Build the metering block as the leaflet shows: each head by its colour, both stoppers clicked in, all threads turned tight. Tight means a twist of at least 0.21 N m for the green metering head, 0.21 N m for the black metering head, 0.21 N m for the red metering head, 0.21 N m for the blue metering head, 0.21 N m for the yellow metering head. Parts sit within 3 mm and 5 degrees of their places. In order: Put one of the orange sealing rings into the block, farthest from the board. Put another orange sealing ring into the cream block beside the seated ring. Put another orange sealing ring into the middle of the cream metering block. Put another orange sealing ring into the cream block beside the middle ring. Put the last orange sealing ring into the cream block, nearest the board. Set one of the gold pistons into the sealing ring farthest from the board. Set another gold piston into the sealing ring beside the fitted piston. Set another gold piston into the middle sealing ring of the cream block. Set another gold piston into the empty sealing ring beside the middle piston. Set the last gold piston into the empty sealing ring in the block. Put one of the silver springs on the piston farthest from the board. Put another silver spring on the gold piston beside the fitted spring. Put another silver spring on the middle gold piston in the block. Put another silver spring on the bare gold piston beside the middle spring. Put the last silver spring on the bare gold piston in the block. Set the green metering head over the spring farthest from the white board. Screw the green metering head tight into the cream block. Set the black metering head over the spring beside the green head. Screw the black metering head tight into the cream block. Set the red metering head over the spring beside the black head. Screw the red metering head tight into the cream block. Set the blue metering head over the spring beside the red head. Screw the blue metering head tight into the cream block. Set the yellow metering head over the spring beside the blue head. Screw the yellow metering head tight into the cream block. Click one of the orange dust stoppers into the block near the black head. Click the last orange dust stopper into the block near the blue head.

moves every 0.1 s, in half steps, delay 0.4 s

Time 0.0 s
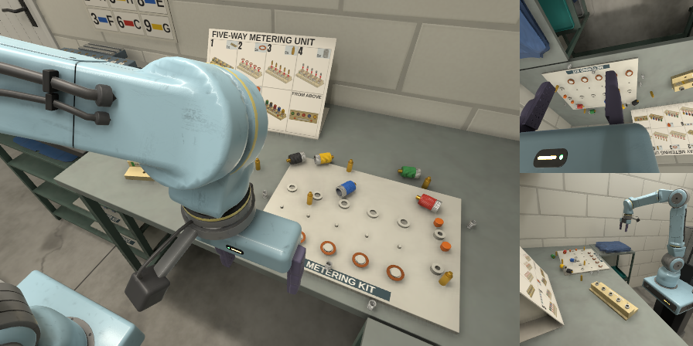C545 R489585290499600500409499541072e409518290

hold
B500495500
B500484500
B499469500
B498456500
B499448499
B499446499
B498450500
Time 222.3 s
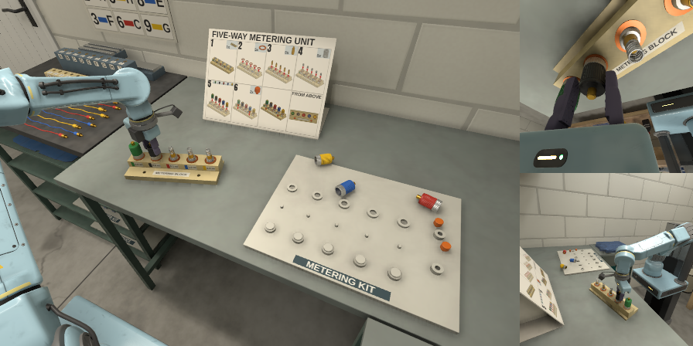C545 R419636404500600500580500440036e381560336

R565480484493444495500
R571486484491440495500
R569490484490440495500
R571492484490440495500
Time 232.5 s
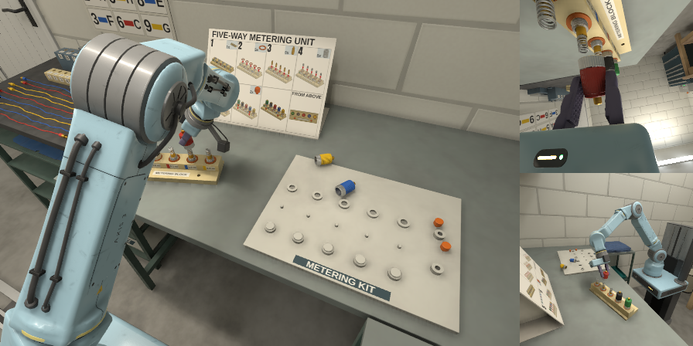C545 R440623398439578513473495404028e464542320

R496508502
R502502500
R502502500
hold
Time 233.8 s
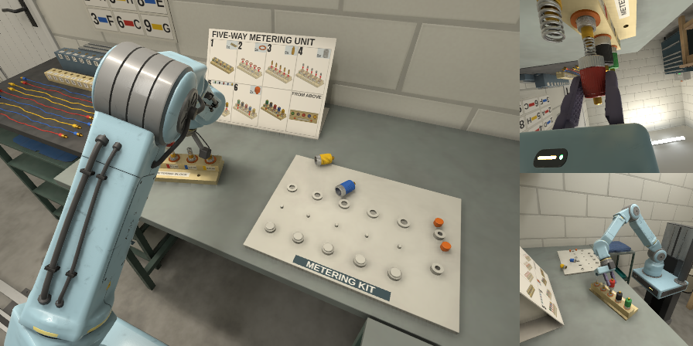C545 R428627401430570518475500403028e466546324

R500514500
R500508500
R500504500
R500504500
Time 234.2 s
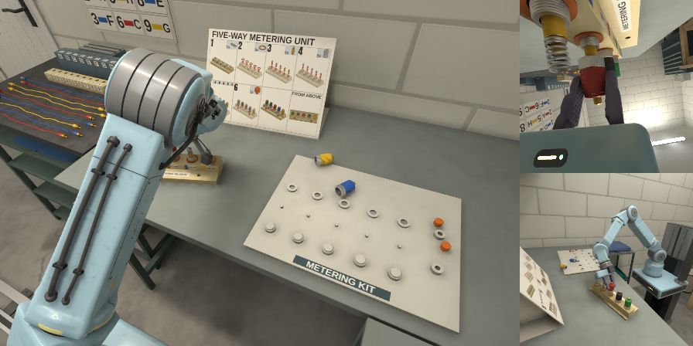C545 R428632402430569518475500403028e468549326

R500506500
R500508500
hold
hold
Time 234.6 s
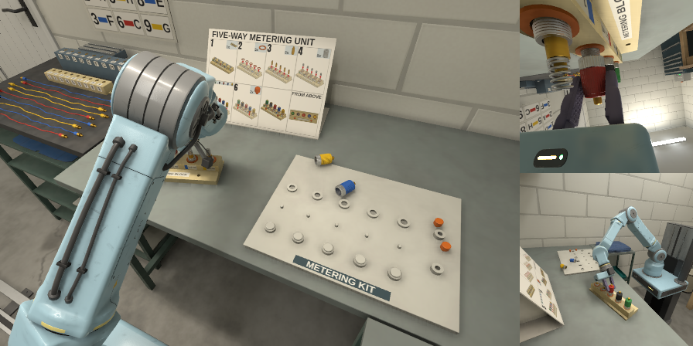C545 R428635401430570517475499403028e468550327

R498504500
R498502500
R496502500
hold
hold
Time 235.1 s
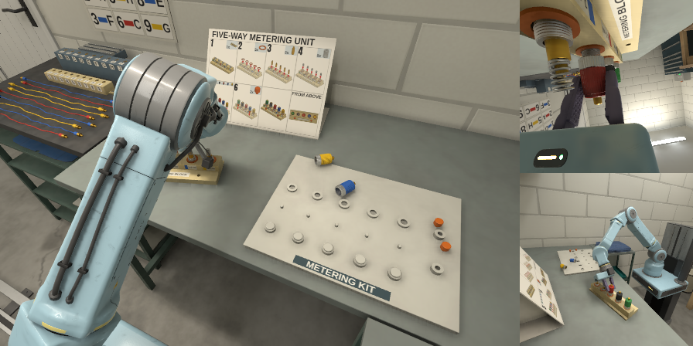C545 R428635401430569517475499403028e469550327

R500500498
hold
R502500498
R502500500
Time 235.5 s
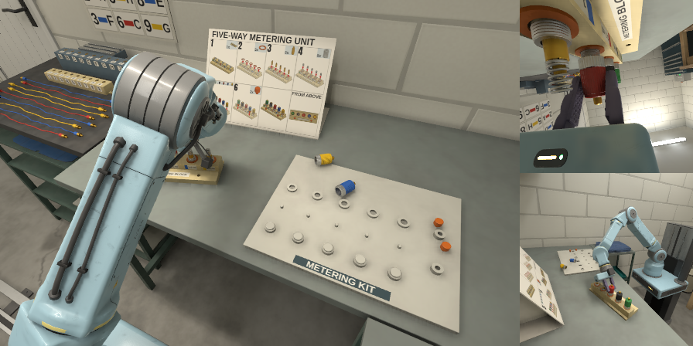C545 R427635402430570517475499403028e468550327

R504500502
R502500502
R500500502
hold
R498500502
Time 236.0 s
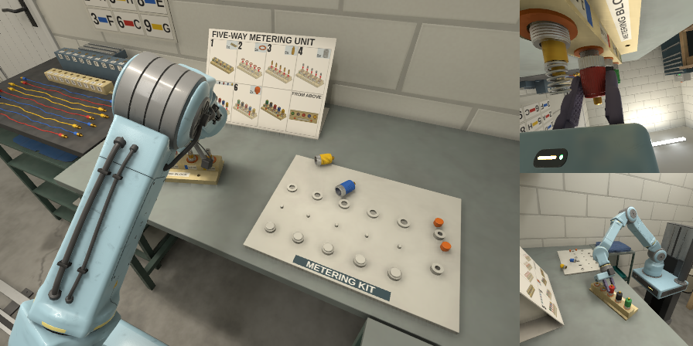C545 R428635401430570517475499403028e468550327

hold
R500502500
hold
R500504500
hold
R500502500
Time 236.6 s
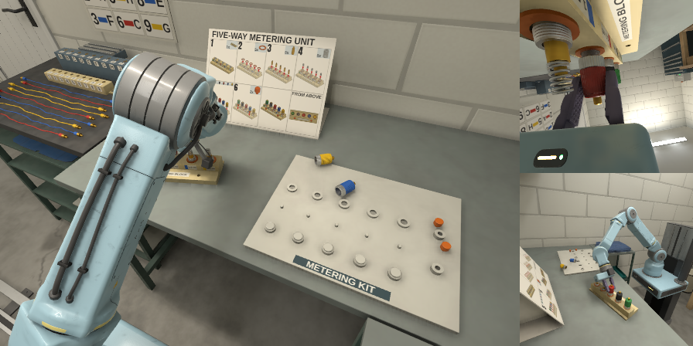C545 R428635401430570517475499403028e468550327

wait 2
R500502500500500500510
R500500500500500500509
R498500496
R497500494500500496500
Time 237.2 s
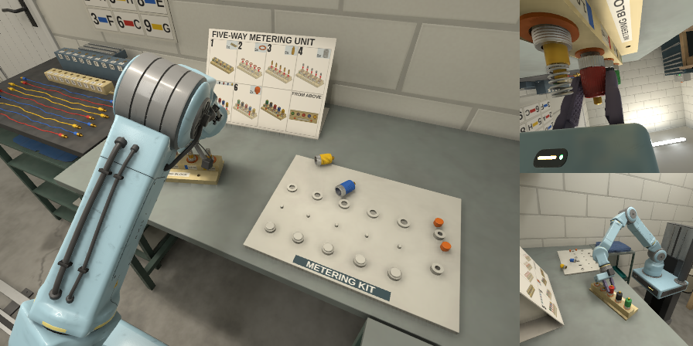C545 R428636401430570517475499403028e468551327

R500502496496500478500
R502502498492494461500
R506500497496466452500
R514500497498436454500
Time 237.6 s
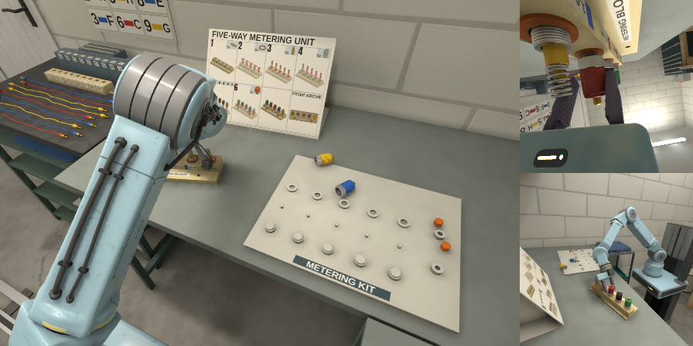C545 R428636401430570517475499403037e468550327

R518502498502416454500
R518502500510404451500e446504527
R519502506518400450500
R517500511528400453500
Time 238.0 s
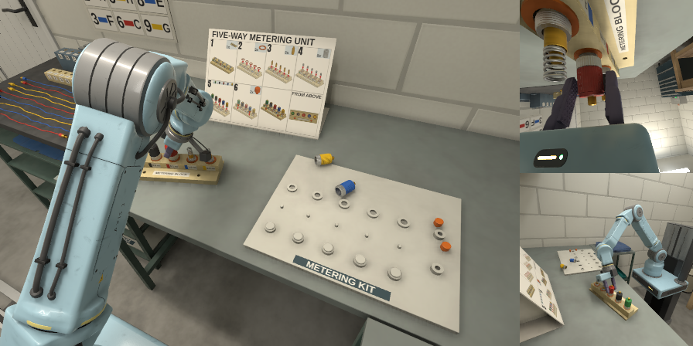C545 R428636400445583511481500402037e457546328

R511500511525420468500
R503498508513458485500
R498500504504484496500
R498500502500488500500
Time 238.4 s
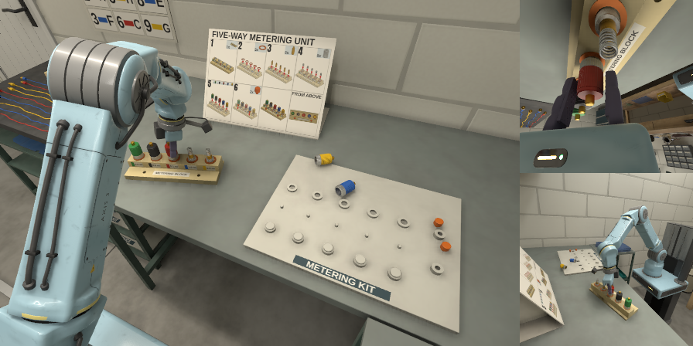C545 R432637400483598491553501415037e446546333

R500500502500490500500
hold
R498500500500498500500
hold
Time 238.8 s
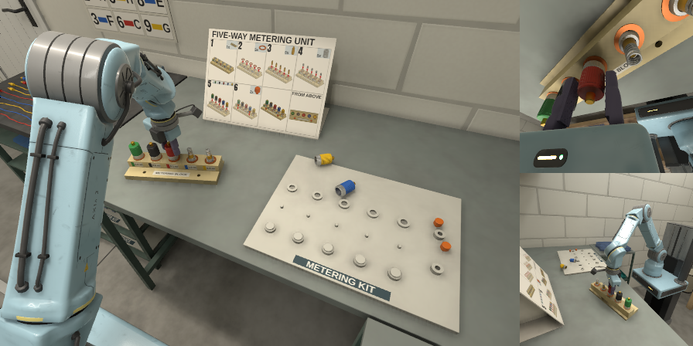C545 R433637402500600500582500442037e443544332

R500500500
R500500500500500500483
hold
hold
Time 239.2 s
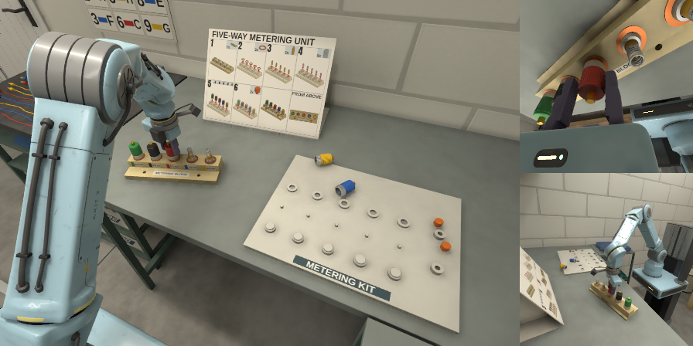C545 R433637402500600500584500446037e444544332

hold
hold
hold
R500500498500514500500
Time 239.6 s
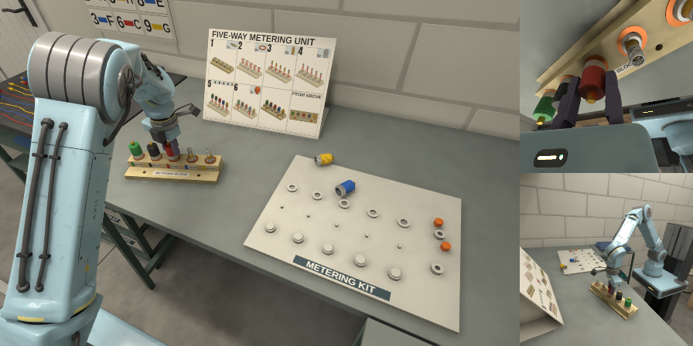C545 R433637402500600500585500447030e444544332

R496502496500538500500
R493502495500564502500
R490502495500588502500
R488502495500602502500
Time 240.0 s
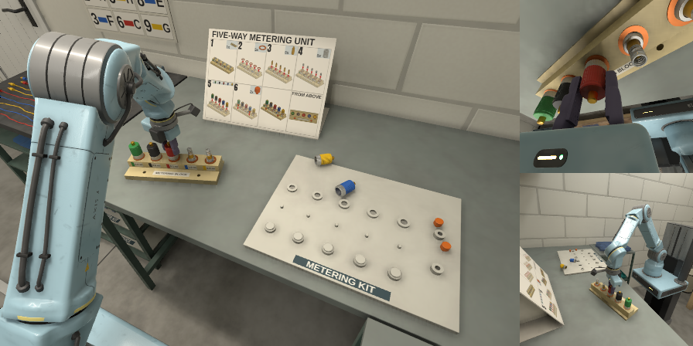C545 R433637402500600500584500446029e444544332

R486502497500608502500
R486502501502610502500
R486502503502612502500
R486502505502612502500
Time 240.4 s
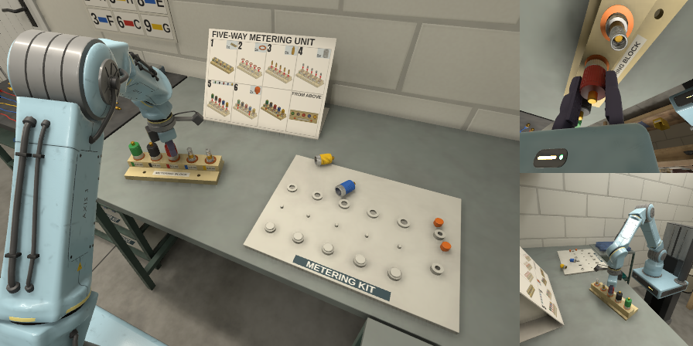C545 R431637401500600500543500410029e439543332

R487502509502612502500e454502506
R489502511502612502500e454506506
R491502513502612502500e459508508
R495502514502610502500
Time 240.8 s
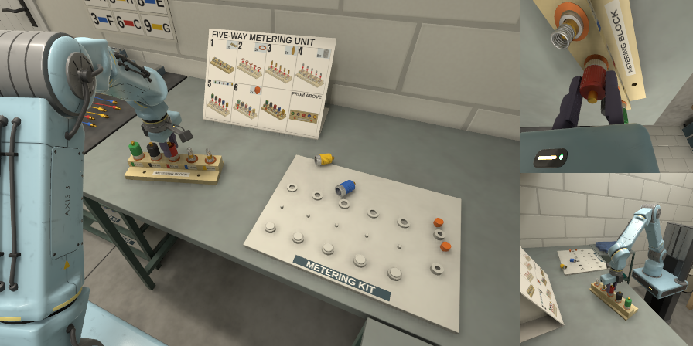C545 R428637401500600499462499408029e431542332

R497502514500612500500
R501502514500612502500
R503502514500612502500
R505502514500612502500
